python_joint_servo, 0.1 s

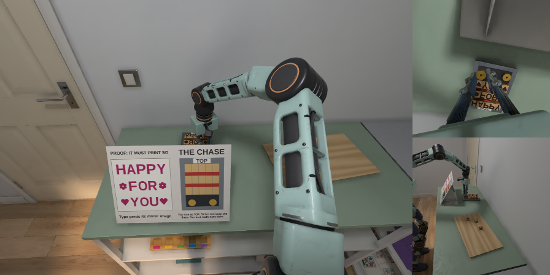R joints 14 62 44 80 -48 58 -163, 602 121 895, -1 -1 -100, -40 92 -1, 26. Torso joints 427. Base. Camera 1 133 1566, 71 -2 -71, -3 -100 0
arm.servo_j([0.249, 1.091, 0.772, 1.397, -0.833, 1.005, -2.842])
arm.gripper.move(0.026)
torso.move(0.427)
base.move(0.000, 0.000, 0.000)

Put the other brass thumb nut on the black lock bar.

arm.servo_j([0.233, 1.116, 0.767, 1.383, -0.842, 0.990, -2.850])
arm.gripper.move(0.018)
